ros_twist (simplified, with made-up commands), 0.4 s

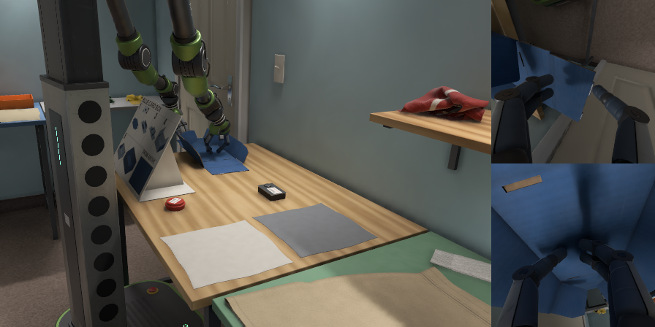R 498 185 22, 3 37 -93, -92 37 11, 17, tips 0 -18 145, 12 17 147, -12 17 146. L 501 459 22, 13 -50 -85, 21 86 -47, 59, tips 0 39 146, 12 -37 146, -12 -37 146. Base. Camera -481 -1243 537, 60 74 -32, 78 -62 3

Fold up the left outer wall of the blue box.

right_twist: {linear: {x: 0.000, y: 0.000, z: 0.000}, angular: {x: 0.00, y: 0.00, z: 0.00}}
right_gripper: {position: 0.029}
right_thumb: {thumb_x: 0.000, thumb_y: 0.000, thumb_z: 0.000}
right_index: {index_x: 0.000, index_y: 0.000, index_z: 0.000}
right_middle: {middle_x: 0.000, middle_y: 0.000, middle_z: 0.000}
left_twist: {linear: {x: -0.001, y: -0.001, z: -0.008}, angular: {x: 0.00, y: 0.00, z: 0.00}}
left_gripper: {position: 0.059}
left_thumb: {thumb_x: 0.000, thumb_y: 0.000, thumb_z: 0.000}
left_index: {index_x: 0.000, index_y: 0.000, index_z: 0.000}
left_middle: {middle_x: 0.000, middle_y: 0.000, middle_z: 0.000}
cmd_vel: {linear: {x: 0.000, y: 0.000}, angular: {z: 0.000}}
